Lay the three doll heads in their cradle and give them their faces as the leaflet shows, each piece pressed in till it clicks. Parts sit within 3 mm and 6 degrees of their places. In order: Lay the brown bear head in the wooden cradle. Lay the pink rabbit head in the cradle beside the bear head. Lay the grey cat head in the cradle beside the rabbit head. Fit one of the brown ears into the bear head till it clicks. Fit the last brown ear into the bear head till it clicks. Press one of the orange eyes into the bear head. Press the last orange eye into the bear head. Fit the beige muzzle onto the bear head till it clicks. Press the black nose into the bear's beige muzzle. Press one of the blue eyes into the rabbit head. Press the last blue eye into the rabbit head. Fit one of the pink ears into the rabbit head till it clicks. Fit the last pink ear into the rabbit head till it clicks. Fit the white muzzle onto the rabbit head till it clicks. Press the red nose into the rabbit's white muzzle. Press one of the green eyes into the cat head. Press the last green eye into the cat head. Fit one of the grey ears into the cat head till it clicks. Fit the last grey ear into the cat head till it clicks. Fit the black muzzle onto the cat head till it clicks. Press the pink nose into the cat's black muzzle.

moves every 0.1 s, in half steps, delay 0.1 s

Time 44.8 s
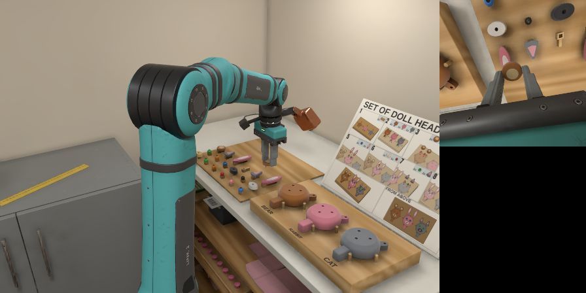C524 R541643536500600500453500588033

R579476394
R579476394
R577478392
R576484394
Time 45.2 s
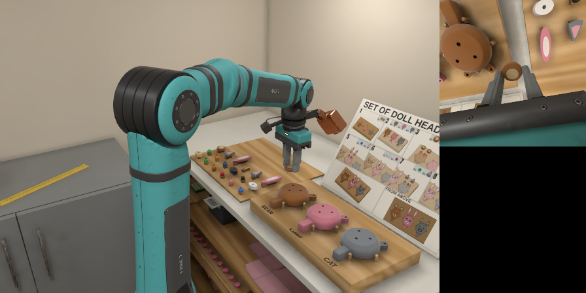C524 R555639517499600500453500588033

R572496401
R563506412
R543522442
R522530469
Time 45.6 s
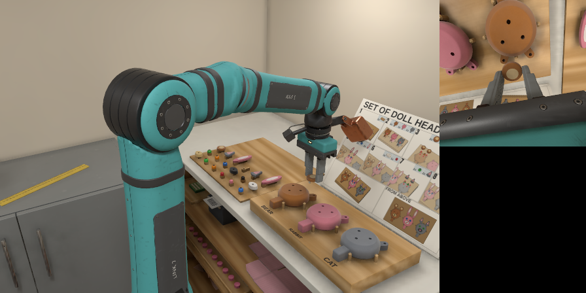C524 R567640501500600500453500588033

R506524490
hold
hold
hold
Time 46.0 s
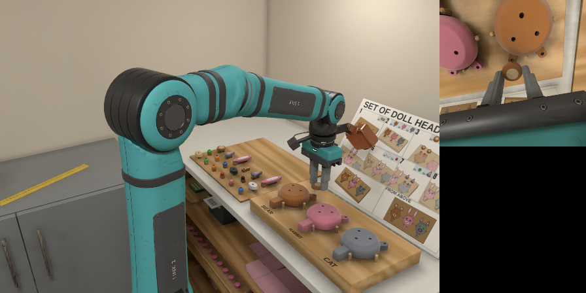C524 R567643500500600499453501588033

R499508502
R500518503
R500524503
R500522500
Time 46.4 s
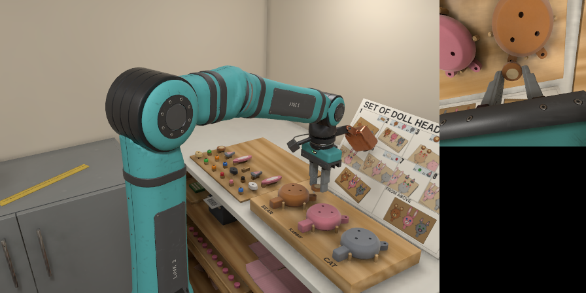C524 R568646501500600499453501588033

R498516499
R498510499
hold
R497500497
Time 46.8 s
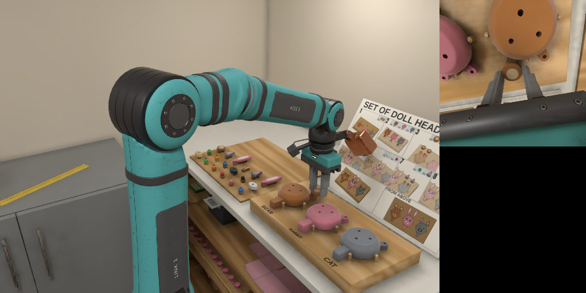C524 R568649501500600499453500588033

hold
hold
hold
R500498497500502500510
